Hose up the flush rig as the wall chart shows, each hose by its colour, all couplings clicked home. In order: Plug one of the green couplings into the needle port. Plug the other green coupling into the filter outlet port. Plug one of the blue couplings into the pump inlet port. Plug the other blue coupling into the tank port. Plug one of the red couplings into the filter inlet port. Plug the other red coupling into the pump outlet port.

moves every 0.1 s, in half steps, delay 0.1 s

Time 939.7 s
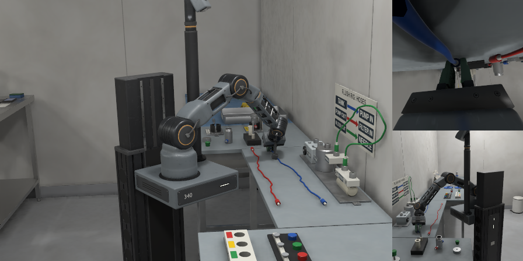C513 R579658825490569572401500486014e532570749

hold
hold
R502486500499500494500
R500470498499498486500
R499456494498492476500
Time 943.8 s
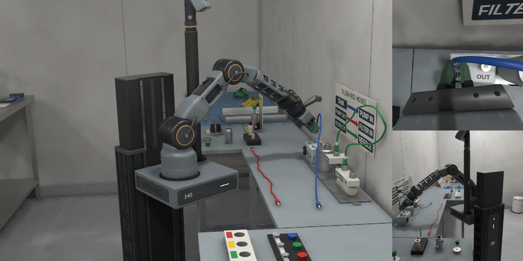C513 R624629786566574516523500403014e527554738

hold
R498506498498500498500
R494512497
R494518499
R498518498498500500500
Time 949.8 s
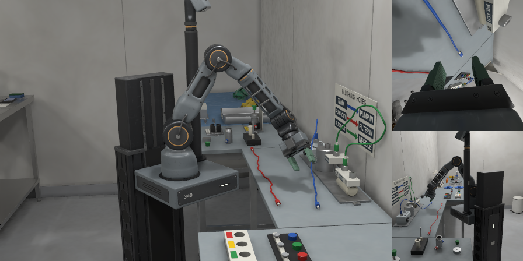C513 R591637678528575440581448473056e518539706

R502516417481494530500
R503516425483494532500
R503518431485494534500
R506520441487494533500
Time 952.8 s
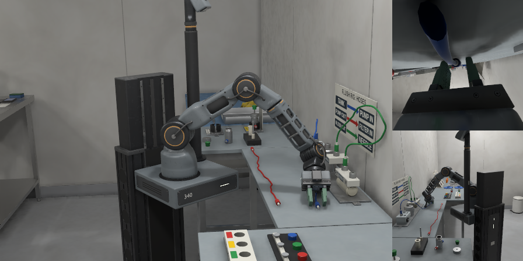C513 R595658646492567426599500490034e541563694

hold
hold
hold
hold
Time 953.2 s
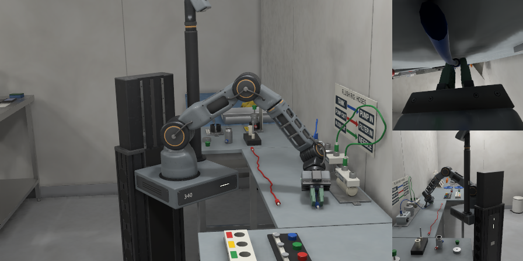C513 R595658646492567426599500490014e541563694

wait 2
R498484502501500494500
R498468504503502486500
R499456512506504475500
R500454520507506467500
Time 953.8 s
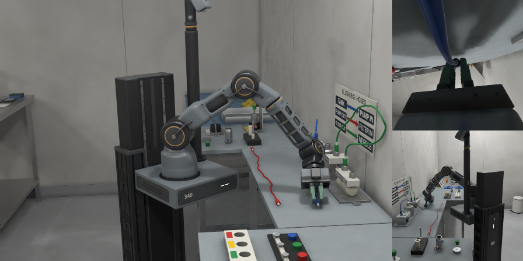C513 R595654647496568427599493489014e537557695

R501454530511506465500
R502456538513506465500
R504458546515508464500
R507460552515510464500
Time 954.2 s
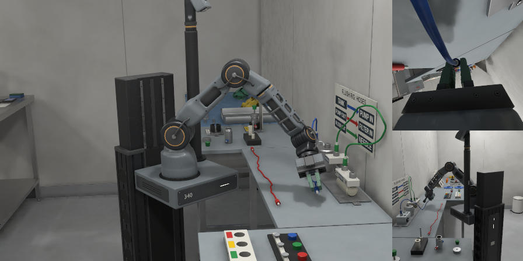C513 R595644654512572432593469483014e528547698

R508460558517510466500
R508462564519510468500
R511464571521510470500
R513466575523510470500
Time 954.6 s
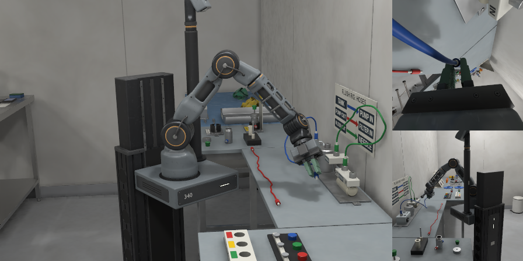C513 R597636667525576440581449471014e520541703

R514468579523512472500
R514470583525512471500
R516472587526512473500
R519472589528512473500
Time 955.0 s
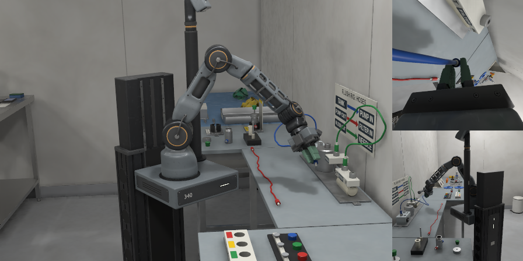C513 R600629684538578450565440454014e514537708

R521476590528512475500
R521478590530512477500
R523482588530514479500
R525482588530514479500
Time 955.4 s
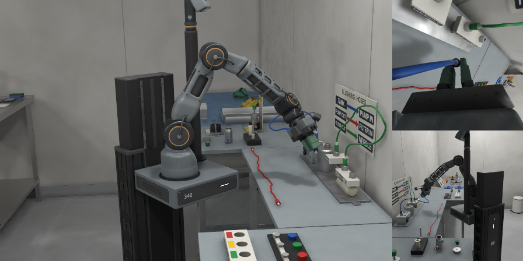C513 R605624703548579462549440436014e512536712

R526486586532512481500
R526488582532512483500
R527492576532512483500
R529494574535512485500
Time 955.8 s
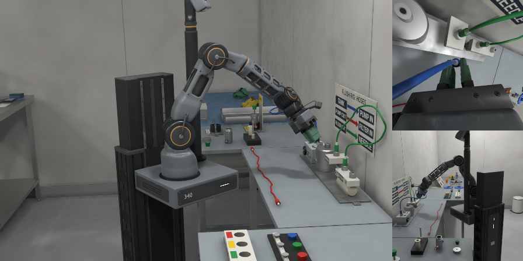C513 R611621722556579475534451420014e513537716

R531496567535512487500
R532498561535512489500
R533502551537512488500
R532504543537512490500
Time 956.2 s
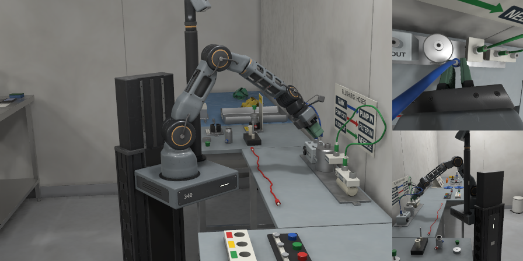C513 R618621736562578490521471407014e517539719

R531506533536510495500
R529508525532508497500
R524508516526506497500
R517506508518504498500
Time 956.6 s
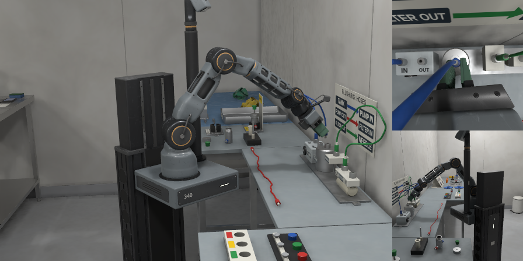C513 R624622742565576504513494401014e521542719

R510502503510502499500
R502500500
hold
hold
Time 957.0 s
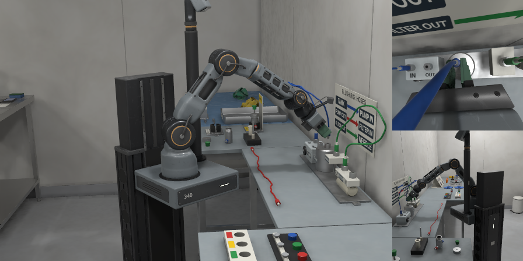C513 R626623743566575508512500401014e522543719

hold
hold
hold
R500500500
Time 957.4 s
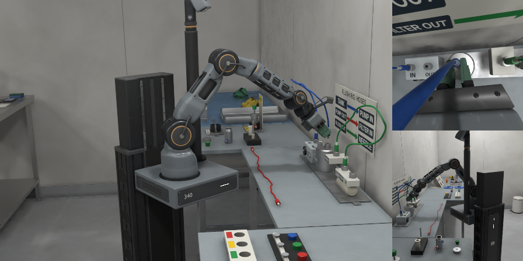C513 R626623743566575508512500401014e522543719

hold
hold
hold
hold
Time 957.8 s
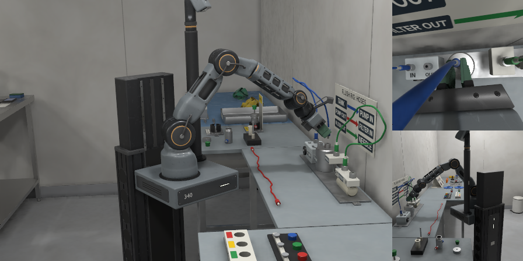C513 R626623743566575508512500401014e522543719

hold
hold
R498510498
R498522498
R498524500
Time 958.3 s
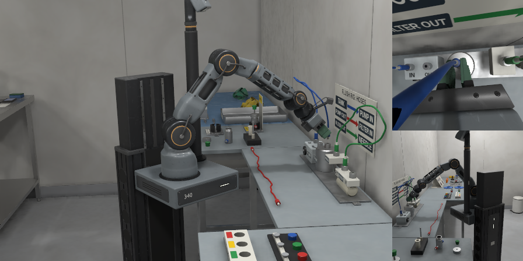C513 R625625743566575508512500401014e523543719

R500518500
R500514500
R500512500
R500514500
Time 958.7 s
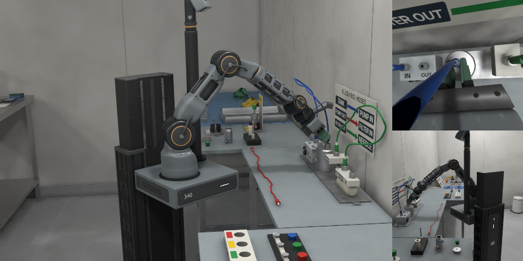C513 R625628743566575508512500401014e524544720

R500518500
R500530500500500504500
R500540500501500508500
R500548500499500510500
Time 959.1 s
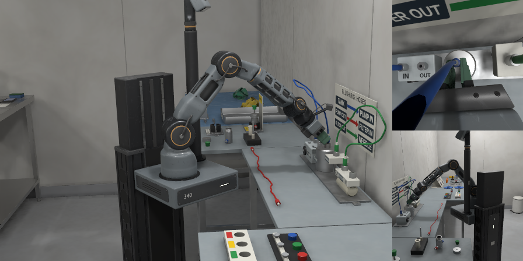C513 R625630743566574509512501401014e525545720

R498558500
R498558500497502512500
R498546500497502510500
R498532500499500508500
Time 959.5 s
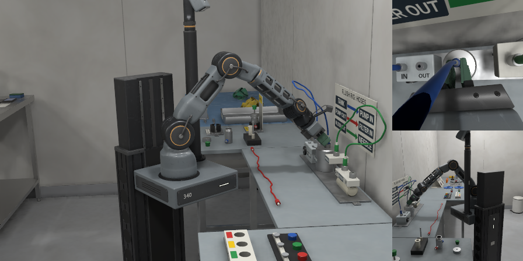C513 R625631743566574509512501401014e526546720

R500516500498500504500
R500506500498500502500
R500498500500500500500
R500496500
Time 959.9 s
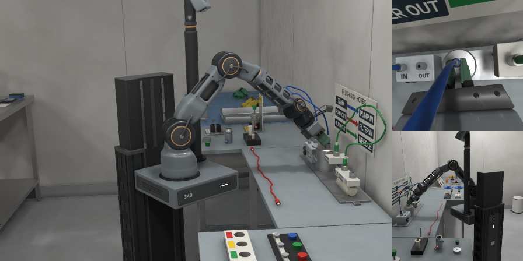C513 R625631743566574509512501401014e525545720

hold
hold
hold
hold
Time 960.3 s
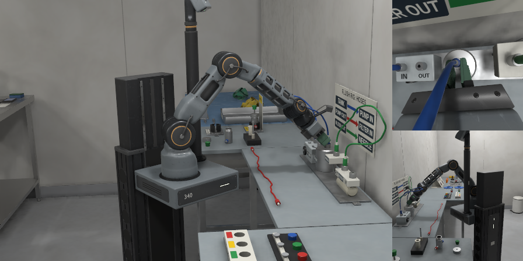C513 R625631743566574509512501401014e525545720

hold
hold
hold
R500496500500500498522
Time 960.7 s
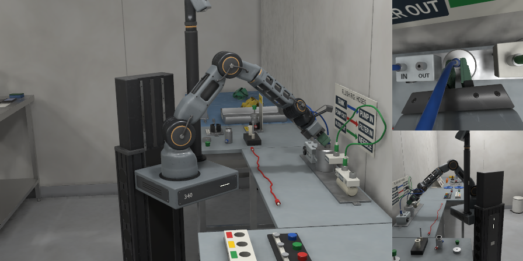C513 R625631743566574509512501401014e525545720

hold
hold
hold
hold
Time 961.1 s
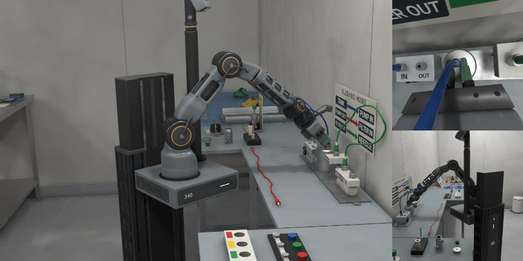C513 R626630743567574509512501401025e525545720

hold
hold
hold
hold
hold
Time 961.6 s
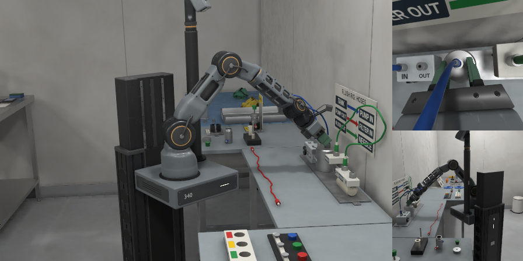C513 R626630743567574509512501401036e525545720

hold
hold
R482498496498500500500
R463494490494500501500
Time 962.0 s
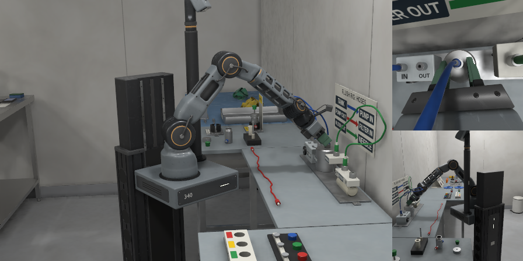C513 R624631742567574508512500401036e524544720

R450492483484496502500
R448494477472492503500
R445498471466488503500
R442498463464488505500
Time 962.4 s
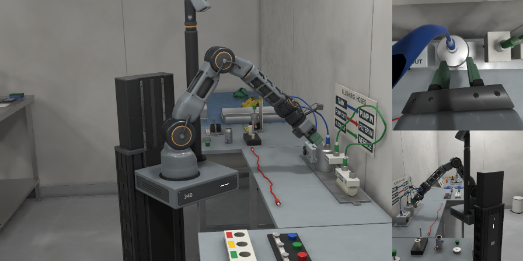C513 R613629738565576499518483403036e516539719

R442498457463488508500
R443498455463488510500
R443500449465486511500
R444502445467486513505
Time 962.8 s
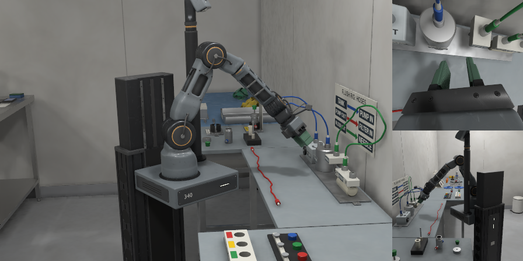C513 R601629728561578485529460413036e508535717

R444502441467488513500
R446502439467488515508
R445504435468486517500
R447506433468486517510
